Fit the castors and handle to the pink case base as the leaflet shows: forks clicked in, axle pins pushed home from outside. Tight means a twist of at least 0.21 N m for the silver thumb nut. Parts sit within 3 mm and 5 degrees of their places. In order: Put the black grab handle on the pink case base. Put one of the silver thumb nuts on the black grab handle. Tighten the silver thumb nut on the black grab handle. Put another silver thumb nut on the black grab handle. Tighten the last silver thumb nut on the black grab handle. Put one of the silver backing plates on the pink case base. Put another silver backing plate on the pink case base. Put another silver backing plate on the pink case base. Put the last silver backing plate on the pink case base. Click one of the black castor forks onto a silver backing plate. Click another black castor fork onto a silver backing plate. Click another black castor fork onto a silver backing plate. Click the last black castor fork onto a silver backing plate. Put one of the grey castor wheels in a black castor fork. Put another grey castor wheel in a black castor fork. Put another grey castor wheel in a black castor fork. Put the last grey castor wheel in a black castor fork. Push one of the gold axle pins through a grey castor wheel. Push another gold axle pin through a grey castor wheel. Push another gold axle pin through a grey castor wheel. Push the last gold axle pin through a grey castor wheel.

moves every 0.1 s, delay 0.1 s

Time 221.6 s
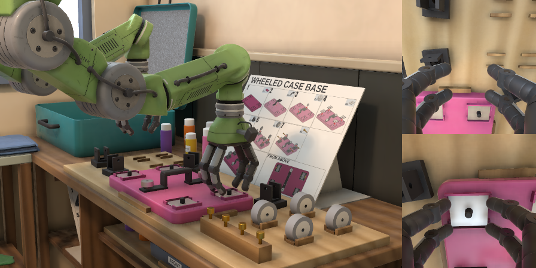C510 R515580545500600499415500447042t518471646i518529647m482529646r482471646e461524491 L457564624500600500584500554043t519529647i518471647m482471647r482529647e405523571

hold
R500495498 L493501502500501500500t500501500m500499500r500501500
R501490495 L484504506
R505482484 L470507511500502500500
R509477471 L459510515500504500500
R514476457 L454512517500504500500
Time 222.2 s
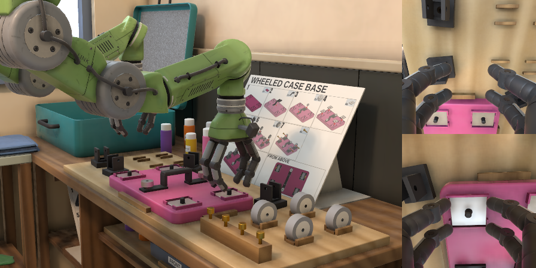C510 R515578544500600499415500447042t518471646i518529647m482529646r482471646e460523489 L453565625500600500585500553043t519530647i518471647m482470647r482530647e402524570

R517478449 L457512517501504500500
R518480447500501501500 L468508512501503500500
R517482451 L481505507
R512487464500500500500 L491502503
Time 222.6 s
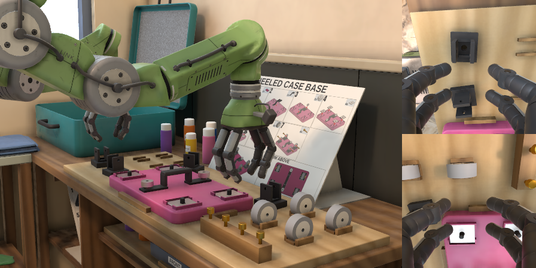C510 R522567524500600500415500447042t518471646i518529647m482529646r482471646e460520481 L434570633501600500588500548044t519530647i518471647m482470647r482530647e395526569

R507493478
R503497490
hold
hold
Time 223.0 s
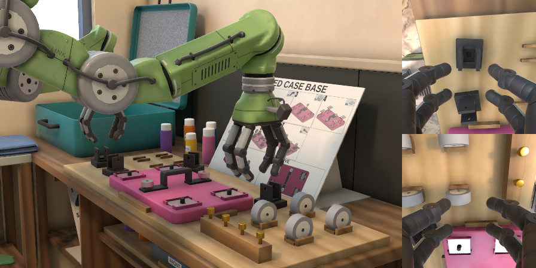C510 R526564514500600501415500447042t518471646i518529647m482529646r482471646e460519478 L432571634500600500588500547044t519530647i518471647m482470647r482530647e394527569

hold
L500508499
L499519499
L499527499
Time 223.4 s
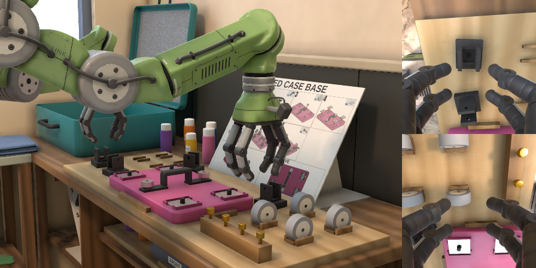C510 R526564513500600500415500447042t518471646i518529647m482529646r482471646e460518478 L432571634500600500588500547044t519530647i518471647m482470647r482530647e394527569

L499529499
L500523499
L499514499
hold
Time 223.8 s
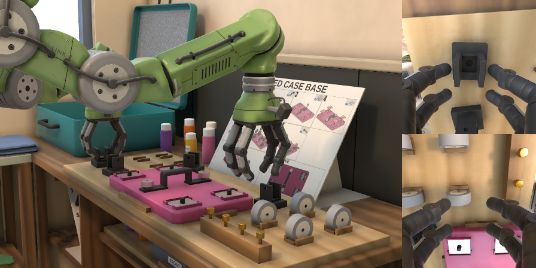C510 R527564514500600500415500447042t518471646i518529647m482529646r482471646e460518478 L432583634500600500588500547044t519530647i518471647m482470647r482530647e393531567

L499501499
hold
Le501492501
hold
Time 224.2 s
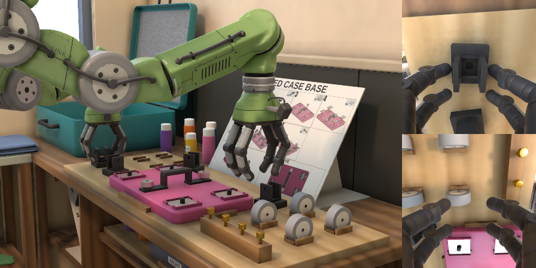C510 R526564513500600500415500447042t518471646i518529647m482529646r482471646e460518478 L432585633500600500588500547044t519530647i518471647m482470647r482530647e393531567

hold
hold
Lt500497500i500503500m500503500r500497500
Lt500495500i500505500m500505500r500495500
Lt500495500i500505500m500505500r500495500
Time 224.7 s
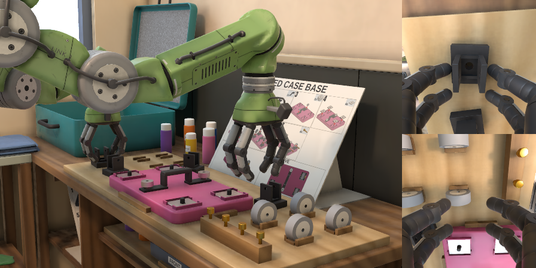C510 R527564513500600500415500447042t518471646i518529647m482529646r482471646e460518478 L432585634500600500588500547041t519528647i518472647m482471647r482529647e393530567

Lt500495500i500505500m500505500r500495500
Lt500495500i500505500m500505500r500495500
Lt500499500i500502500m500502500r500498500
Lt500496499i500507498m500506498r500494498
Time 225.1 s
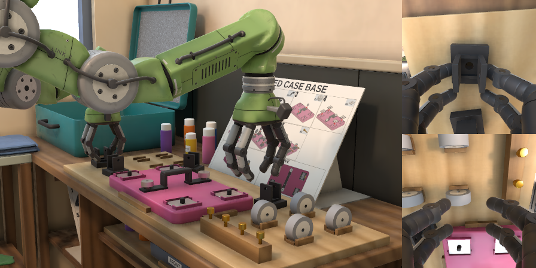C510 R527564513500600500415500447042t518471646i518529647m482529646r482471646e460518478 L432585634500600500588500547031t519524647i518476647m482477647r482523647e393530567

Lt500493497i500512496m500510496r500490496
L499498499t500491497i500514495m500511496r500489496
L500493499
L500487499t500490497i500514496m500505499r500495499
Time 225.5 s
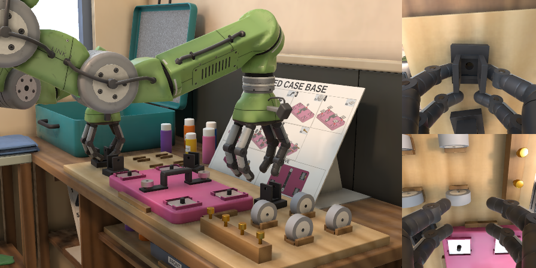C510 R527564514500600500415500447042t518471646i518529647m482529646r482471646e460518478 L432584633500600500588500547029t519523646i518478646m482487643r482513643e393530567

L501476497500498500500
L503467492500493500500
L510468480500481500500
L518475467500468500500
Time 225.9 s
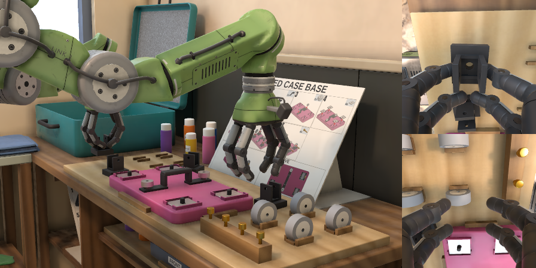C510 R527564514500600500415500447042t518471646i518529647m482529646r482471646e460518478 L432576632500600500586500551029t519523646i518478646m482491642r482510642e393528567

L525483456499457500500
L528488449499451500500
L530490446499448500500
L529491447499448500500
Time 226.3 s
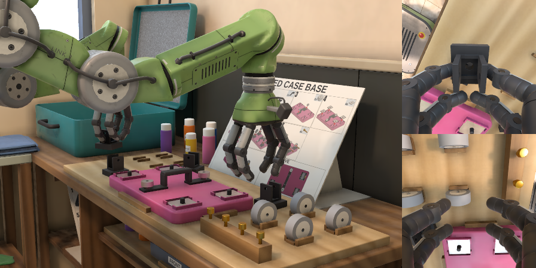C510 R527564513500600500415500447042t518471646i518529647m482529646r482471646e460518478 L443568613500600501538499592029t519523646i518478646m482491642r482509642e393529560

L528494448499449500500
L527499450499451500500
L523509458499459500500
L517518468499469500500
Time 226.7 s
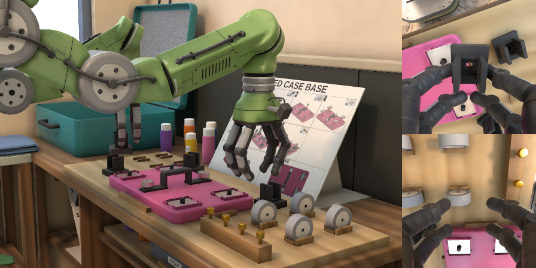C510 R527564513500600500415500447042t518471646i518529647m482529646r482471646e460518478 L454566595500600501477499597029t519522646i518478646m482491642r482509642e394531556

L510519480499480499500
L505513490499490499500
L501506496
hold
